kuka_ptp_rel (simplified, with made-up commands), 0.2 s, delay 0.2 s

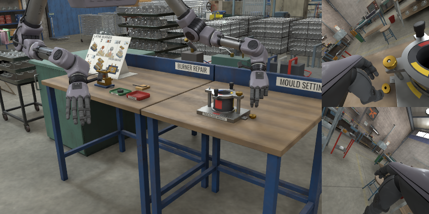R joints -42 12 130 150 45 -130, 282 -264 142, 26 -14 -95, 87 -40 30, 96, tips 15 -12 123, 26 105 124, 5 106 125, -16 106 122, -40 102 103. L joints 9 34 70 69 -67 -71, 447 453 76, 0 1 -100, -64 77 1, 37, tips 15 -21 124, 23 -73 125, 5 -73 125, -11 -40 66, -27 -38 59. Torso joints 627. Base. Camera 1282 -689 552, -75 57 -33, 61 79 -4

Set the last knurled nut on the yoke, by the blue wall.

R: PTP_REL {A1 0.03, A2 0.14, A3 0.02, A4 0.03, A5 0.08, A6 0.08}
L: PTP_REL {A1 1.97, A2 -1.53, A3 -5.19, A4 0.06, A5 0.84, A6 -3.80}
L: GRIP(41.6)
L: SET_thumb({thumb_x 0.0, thumb_y 2.5, thumb_z -0.2})
L: SET_index({index_x -0.4, index_y -2.2, index_z 0.0})
L: SET_middle({middle_x 0.0, middle_y -3.1, middle_z 0.0})
